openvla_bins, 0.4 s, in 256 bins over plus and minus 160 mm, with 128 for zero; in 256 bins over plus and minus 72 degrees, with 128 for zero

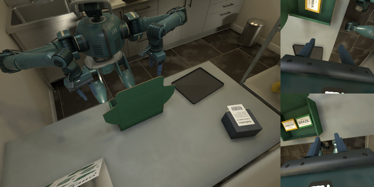R -235 7 745, 28 68 68, -87 48 -12, 41. L 78 -131 842, 5 65 76, -45 -66 60, 69. Base. Camera 1542, -5 -65 -76

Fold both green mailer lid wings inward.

142 127 102 119 96 88 96 152 134 72 122 116 138 145 128 128 128
